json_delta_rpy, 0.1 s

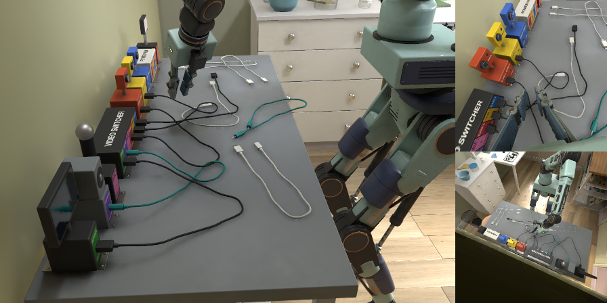R 612 97 902, 26 -45 -85, -87 -50 0, 21. Base. Camera 516 1093 1313, -2 -86 -51, -100 3 -2

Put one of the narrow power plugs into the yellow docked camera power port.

{"arm": {"position": {"x": -3.5, "y": -3.2, "z": 0.0}, "rotation": {"roll": -0.2, "pitch": -0.2, "yaw": -3.7}, "grip": 0.13}}
